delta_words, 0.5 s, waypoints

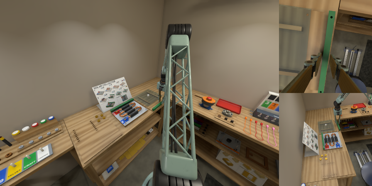R 260 698 926, 0 100 0, 72 0 -69, 31. Base. Camera 759, 0 53 85, 100 0 0

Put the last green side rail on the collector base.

R down 11 tipaway 0 close 31 B500500500
